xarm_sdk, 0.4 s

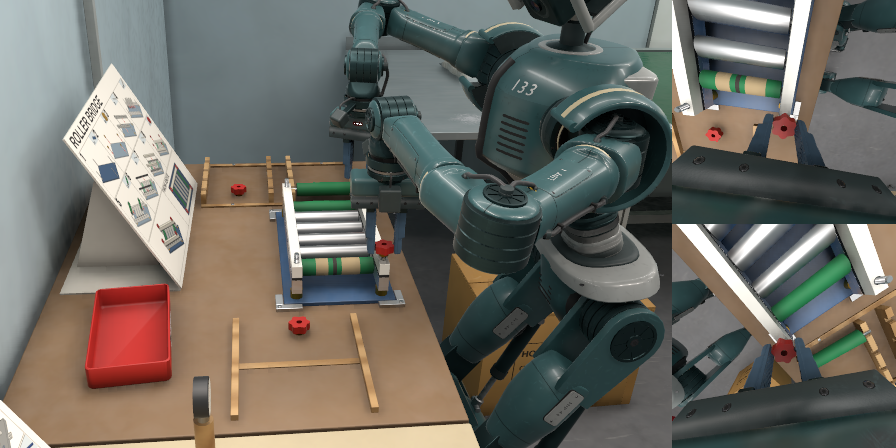R 344 -145 97, 0 1 -100, 91 -40 0, 30. L 347 144 98, 0 0 -100, -100 9 0, 31. Base. Camera 557 1135 647, -12 -88 -45, -99 12 3
right.set_servo_cartesian([344.4, -145.3, 96.6, 179.9, -0.5, 66.2])
right.set_gripper_position(235)
left.set_servo_cartesian([346.8, 144.2, 97.6, 179.7, -0.1, -95.1])
left.set_gripper_position(236)
base.move(0.0, 0.0, 0.0)

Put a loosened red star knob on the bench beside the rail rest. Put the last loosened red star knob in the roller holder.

right.set_servo_cartesian([351.3, -177.2, 122.1, 180.0, -0.5, 51.5])
right.set_gripper_position(205)
left.set_servo_cartesian([346.0, 164.1, 120.4, 179.8, -0.1, -106.4])
left.set_gripper_position(206)
base.move(-0.2, -0.1, 0.0)
